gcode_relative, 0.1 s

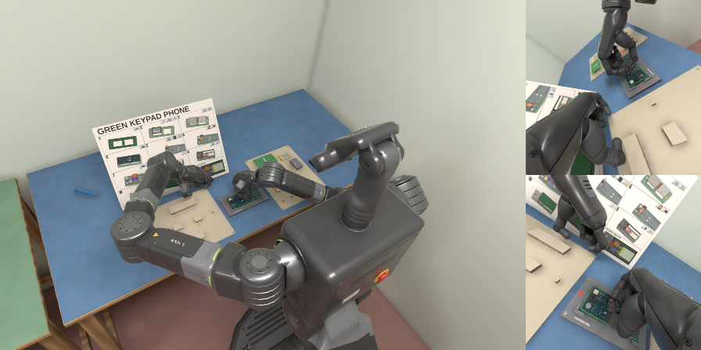R 454 14 24, 0 16 -99, 100 2 0, 0, tips 18 35 106, 19 55 108, 7 44 69, -10 41 61, -21 40 55. L 533 145 32, 0 0 -100, -9 100 0, 29, tips 16 -16 107, 16 -78 108, 6 -44 74, -10 -40 66, -22 -39 60. Base. Camera -212 437 1015, 53 -41 -74, -54 -84 9

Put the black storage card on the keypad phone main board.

T1 G91 G1 X1.0 Y4.5 Z-4.9
T2 G91 G1 X0.0 Y0.0 Z0.0 A0.0 B0.0 C0.0 S29.8
